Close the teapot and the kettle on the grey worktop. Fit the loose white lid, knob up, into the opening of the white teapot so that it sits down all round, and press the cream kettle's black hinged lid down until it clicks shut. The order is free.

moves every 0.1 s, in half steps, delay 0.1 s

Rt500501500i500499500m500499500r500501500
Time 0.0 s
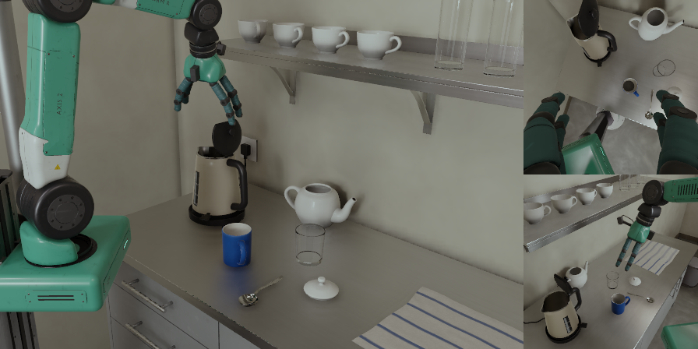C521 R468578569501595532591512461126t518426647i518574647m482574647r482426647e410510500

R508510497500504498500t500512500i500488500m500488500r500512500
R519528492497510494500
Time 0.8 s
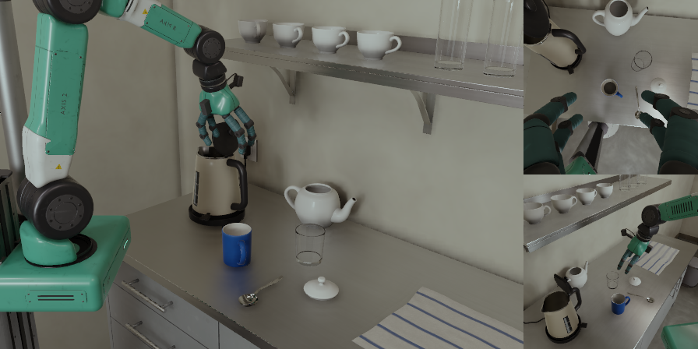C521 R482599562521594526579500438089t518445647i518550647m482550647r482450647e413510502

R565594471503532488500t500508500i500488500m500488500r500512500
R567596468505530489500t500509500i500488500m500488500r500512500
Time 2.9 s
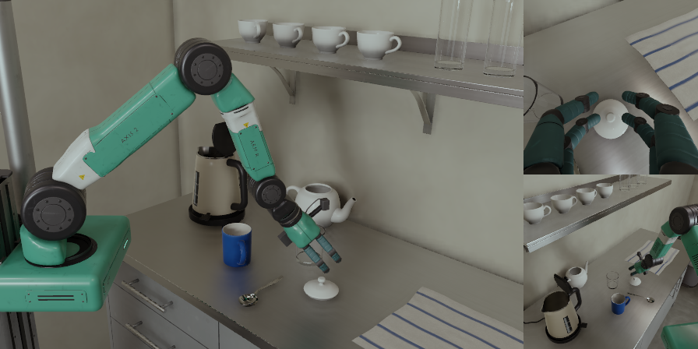C521 R540661536558579518530500405032t518476647i518524646m482524646r482476646e471543514

R502542502t500503500i500497500m500497500r500503500
R502542502t500503499i500496499m500496499r500504499
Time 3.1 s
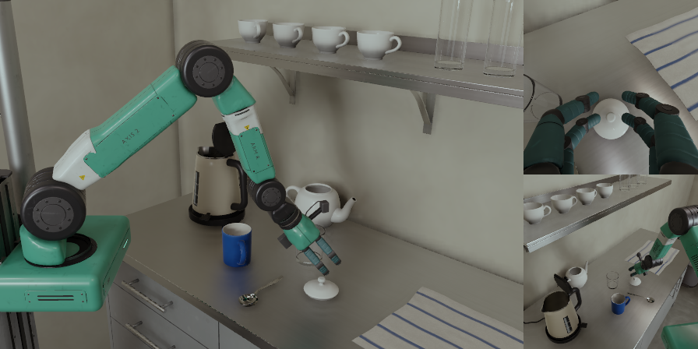C521 R540663536558579518530500405030t518477646i518523646m482523646r482477646e473545515

R500540502t500499501i500501501m500501501r500499501
R500536502t500500501i500501501m500501501r500499501
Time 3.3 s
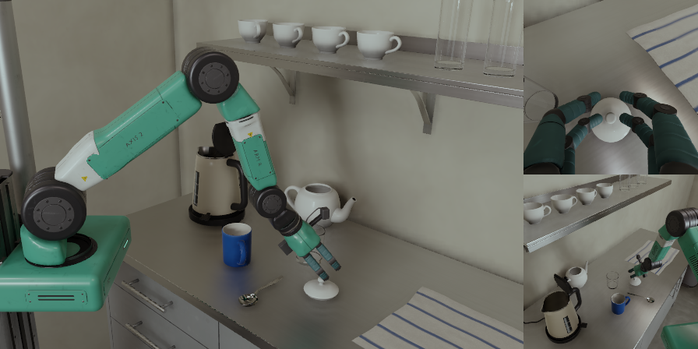C521 R540668536558579518530500405026t518479646i518521646m482521646r482479646e475548516

R502522502t500500501r500499501
hold
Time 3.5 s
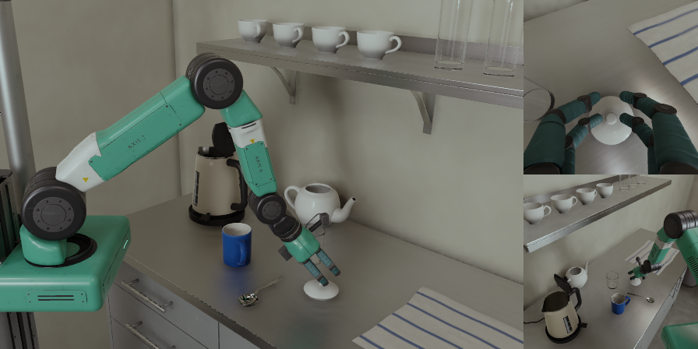C521 R540671536558579518530500405027t518478647i518521646m482521646r482479646e477551516

hold
Rt500506500i500494500m500494500r500505500
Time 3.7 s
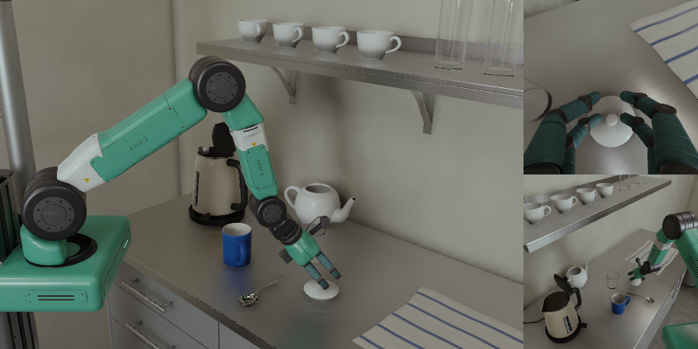C521 R541672536558579518530500405027t518479647i518522647m482522647r482479647e478552517

hold
Rt500506500i500494500m500494500r500505500
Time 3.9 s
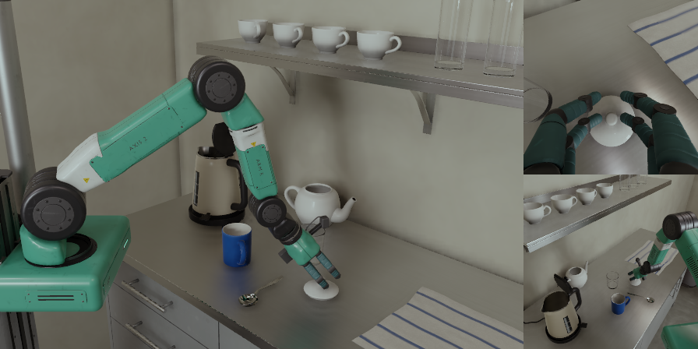C521 R541672536559579518530500405025t518480647i518521647m482521647r482479647e478552517

Rt500506500i500494500m500494500r500506500
Rt500506500i500494500m500499500r500501500
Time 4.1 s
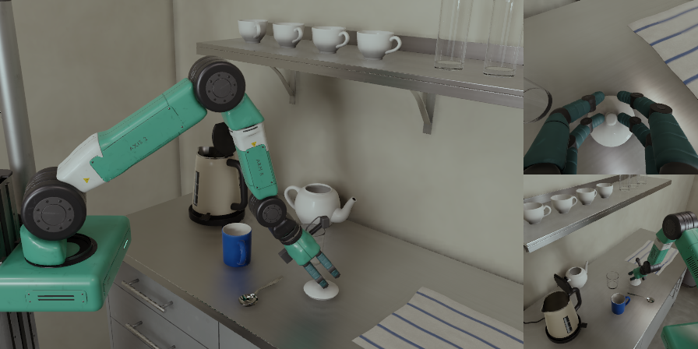C521 R541672536558579518530500405016t518485647i518517647m482517647r482482647e478552517

Rt500506499i500494499m500499499
Rt500506500i500494500
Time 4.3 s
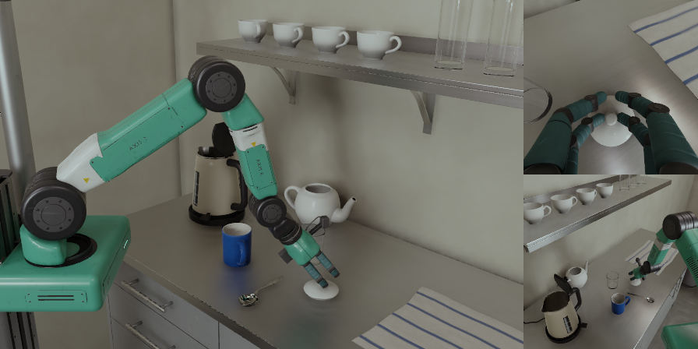C521 R541672536558579518530500405009t518488647i518513647m482516648r482483648e478552517

Rt500505500i500494500
Rt500504500i500495500
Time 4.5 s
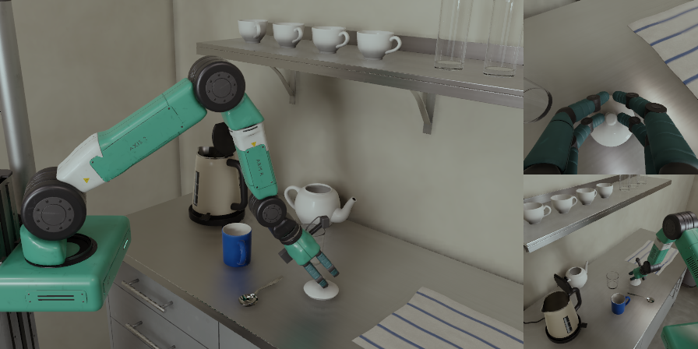C521 R541672536558579518530500405002t518492647i518510647m482517647r482483647e478552517

Rt500501499i500498499m500496499r500505499
Rt500504497i500493496m500491497r500510497
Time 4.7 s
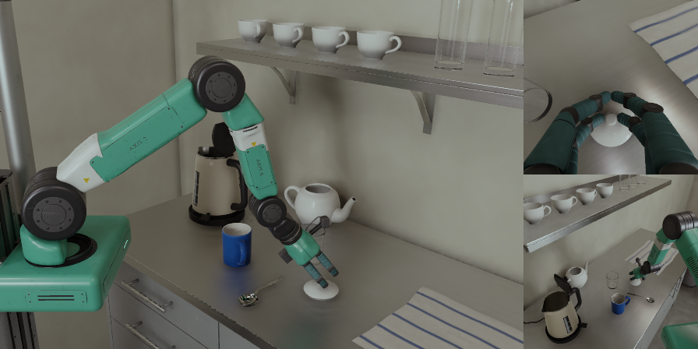C521 R541672536558579518530500405000t518494647i518508647m482517647r482483647e478552517

Rt500503498i500496497m500494498r500507498
Rm500494498
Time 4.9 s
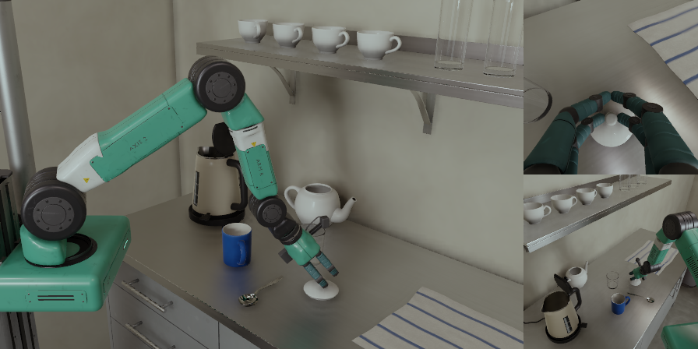C521 R541672536558579518530500405000t518494646i518507647m482516647r482484647e478552517

Rr500506498
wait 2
R498476502
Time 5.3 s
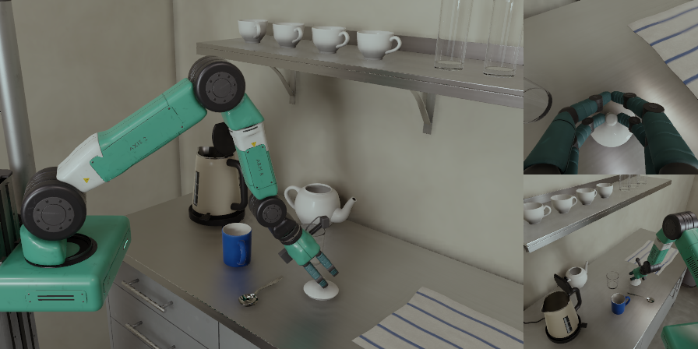C521 R541672536558579518530500405000t518494646i518507646m482516647r482484647e478552517

R499450508500498500500
R499420526500494498500
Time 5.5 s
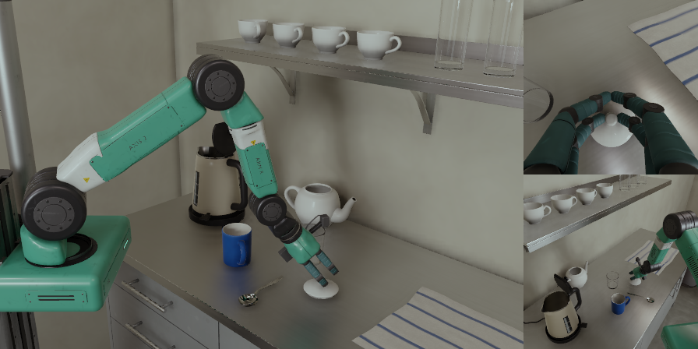C521 R541670537558579518530500405000t518494646i518507646m482516647r482484647e477551517

R499408542500492500500
R499396559500490500500
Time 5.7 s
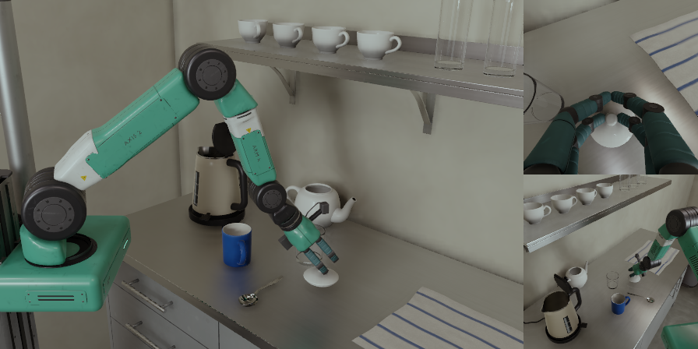C521 R540662539558579520532500405000t518494646i518507646m482516647r482484647e473546516

R499396566500488500500
R499404577500486500500
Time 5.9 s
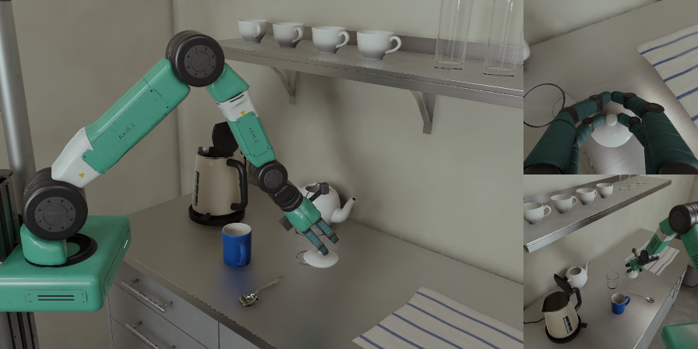C521 R540652545558579522535500406000t518494646i518507646m482516647r482484647e467540517

R498418589500484500500
R498440605500482500500
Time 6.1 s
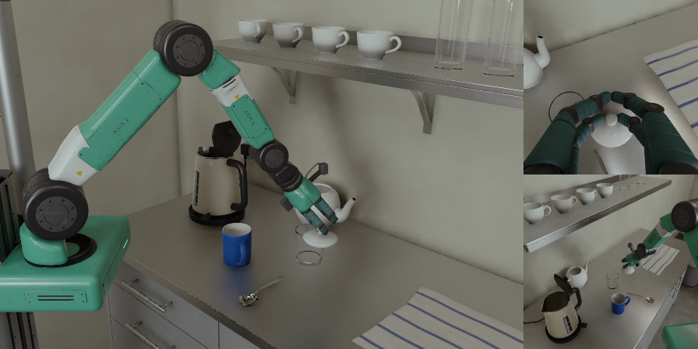C521 R540642553557579524540500408000t518494646i518507646m482516647r482484647e462535518

R497460613500482500500
R497478619500480500500
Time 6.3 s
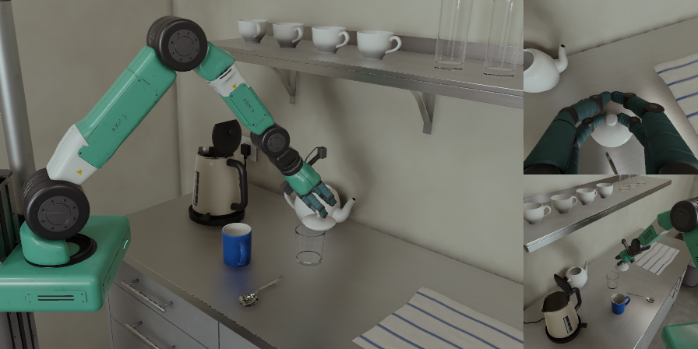C521 R540637563555579528546500411000t518494646i518507646m482516647r482484647e458534521

R498490623500482500500
R496500625500482500500
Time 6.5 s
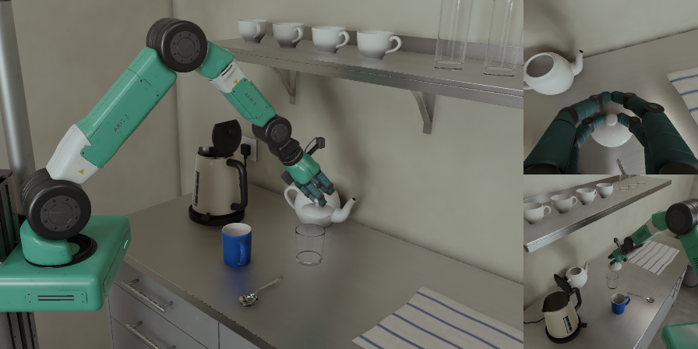C521 R540635575553579531551500414000t518494646i518507646m482516647r482484647e458535525

R496500625500482500500
R498500621502482500500
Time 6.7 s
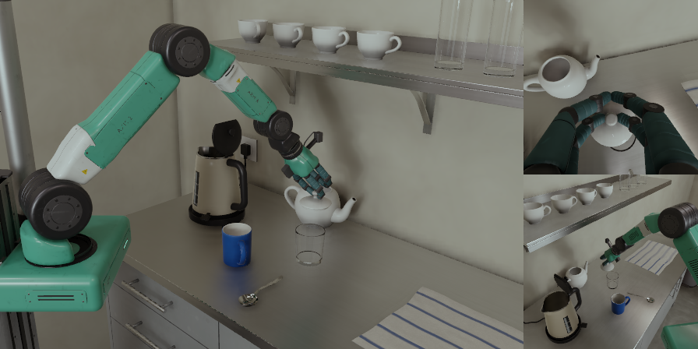C521 R539635587551579534556500417000t518494646i518507646m482516647r482484647e458538531

R496500611502484500500
R498500589502488500500
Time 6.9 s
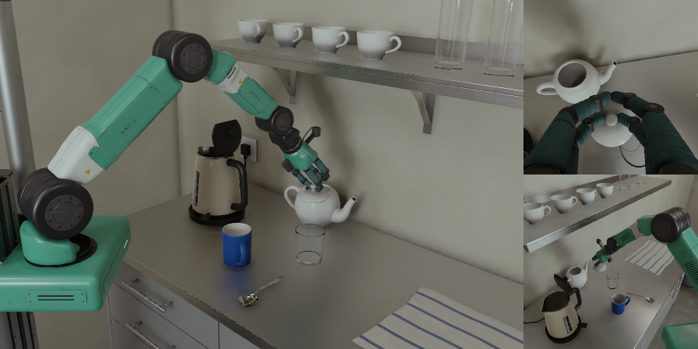C521 R539635599549579537561500421000t518494646i518507646m482516647r482484647e459542536

R497500563500492500500
R500498532t500502499
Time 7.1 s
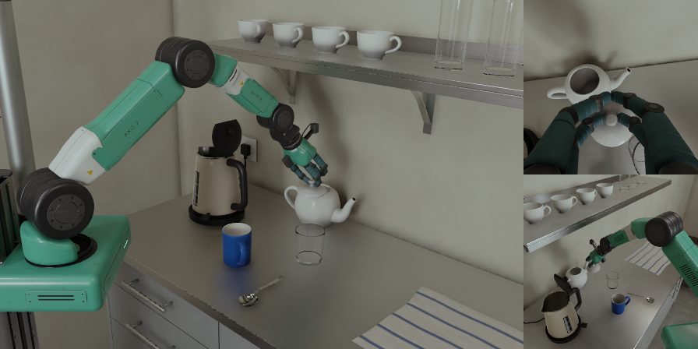C521 R539635607547579539564500423000t518494646i518507646m482516647r482484647e459546541

hold
hold
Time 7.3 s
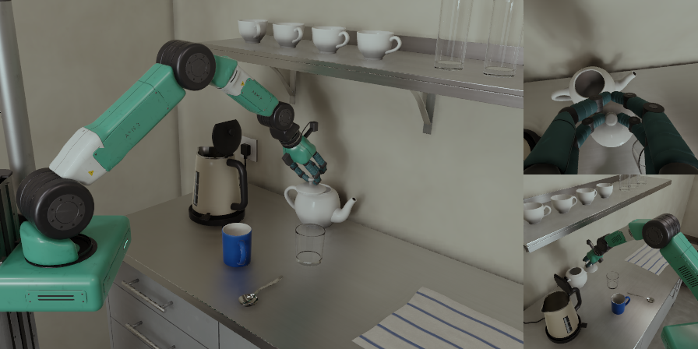C521 R539635610547579539565500424000t518494646i518507646m482516647r482484647e459548543

hold
hold
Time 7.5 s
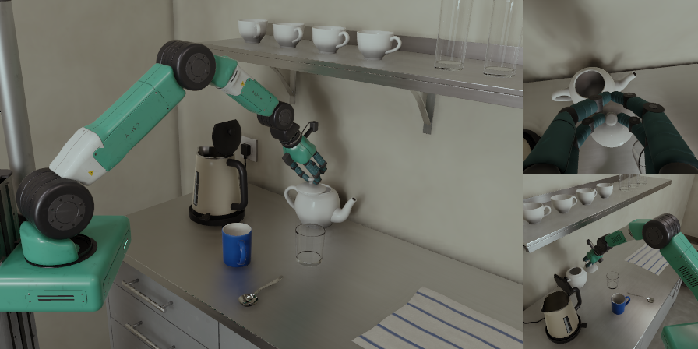C521 R539635610547579540565500424000t518494646i518507646m482516647r482484647e459548543

R500500500
hold
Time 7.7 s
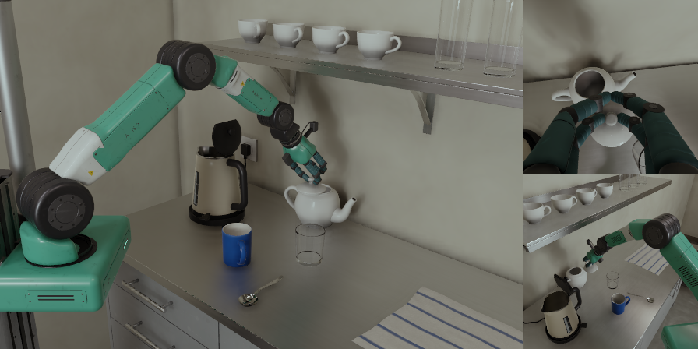C521 R539635610547579540565500424000t518494646i518507646m482516647r482484647e459548543

hold
hold
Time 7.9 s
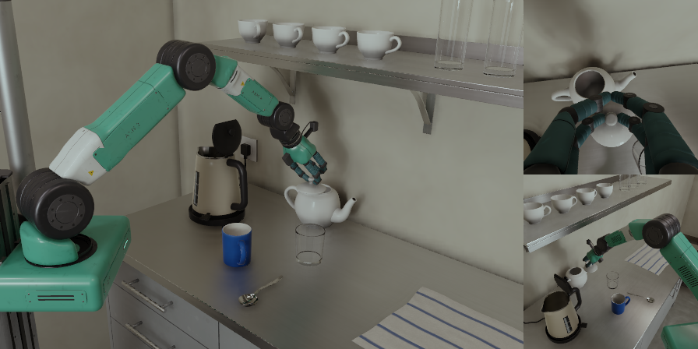C521 R539635610547579540565500424000t518494646i518507646m482516647r482484647e459548543

R506502521500498500500
R513502545500496500500
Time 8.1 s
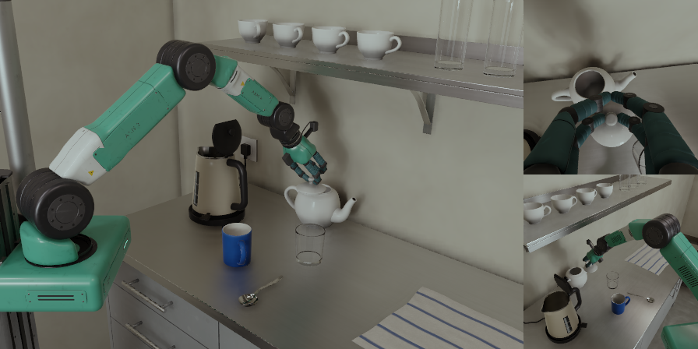C521 R539635610547579540565500424000t518494646i518507646m482516647r482484647e459548543

R522506570500494500500
R528506583500494500500
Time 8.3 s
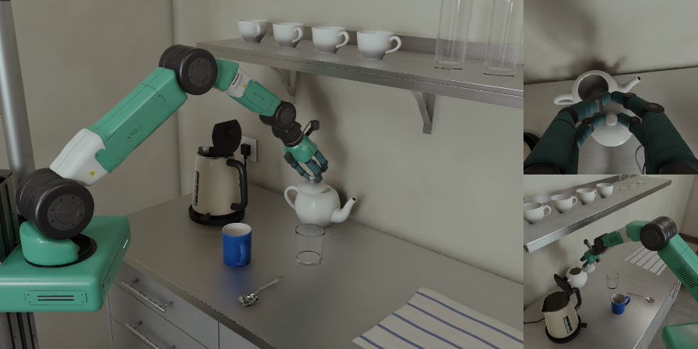C521 R540635616546579540566500425000t518494646i518507646m482516647r482484647e460551545

R530506589500492500500
R528508585
